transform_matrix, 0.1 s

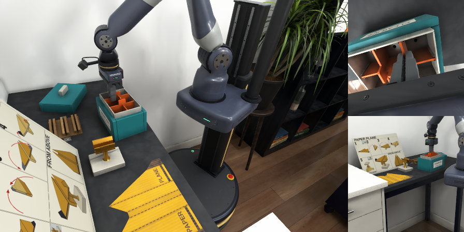R 407 -212 118, 0 0 -100, -23 -97 0, 3. Base. Camera 768 398 541, -63 -51 -59, -67 74 8
matrix: 0.974 -0.228 0.000 0.407 -0.228 -0.974 -0.001 -0.212 0.000 0.001 -1.000 0.118; gripper: 0.003
base: 0.000 0.000 0.000

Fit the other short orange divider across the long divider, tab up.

matrix: 0.974 -0.228 0.000 0.407 -0.228 -0.974 -0.001 -0.213 0.001 0.001 -1.000 0.112; gripper: 0.019
